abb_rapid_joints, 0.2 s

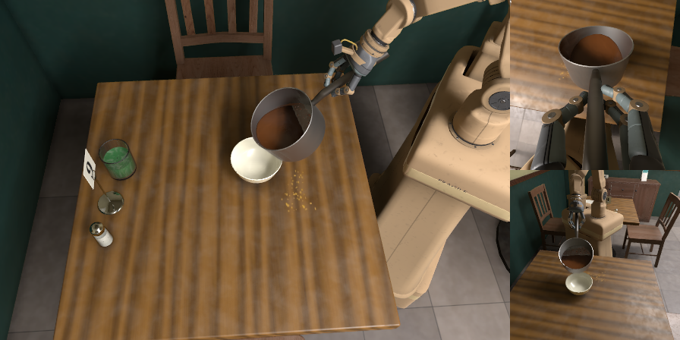R joints 81 8 119 24 37 18, 177 -327 279, 35 -37 -86, -70 -71 2, 9, tips 0 -13 122, 10 14 123, -10 5 123. Torso joints 464. Camera 857 -145 1032, -45 -26 -86, -50 86 0
MoveAbsJ [81.3,7.6,119.4,24.3,36.9,17.7], vmax, fine, tool0;
g_MoveTo 8.5;
Set_thumb [0.0,-13.2,121.7];
Set_index [9.7,14.4,122.8];
Set_middle [-9.7,5.0,122.6];
Set_torso [463.7];

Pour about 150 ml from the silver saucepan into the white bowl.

MoveAbsJ [79.4,5.8,120.7,23.4,36.3,21.1], vmax, fine, tool0;
g_MoveTo 0.0;
Set_thumb [0.0,9.2,108.8];
Set_index [9.7,-4.7,114.3];
Set_middle [-9.7,-10.6,113.7];
